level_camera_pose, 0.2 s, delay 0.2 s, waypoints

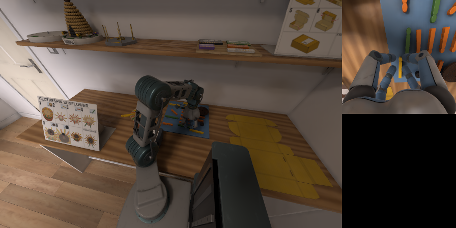R 125 596 515, -1 100 -1, 88 1 47, 28, tips 0 -23 158, 24 0 157, 0 24 157, -23 0 157. Base. Head -78 44. Camera 675, 0 69 72, 100 0 0
R531649379499600499588501547028t500500500i500500500m500500500r500500500 B500500500 E500500

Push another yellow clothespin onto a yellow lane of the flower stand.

R543655377500600500589500546028
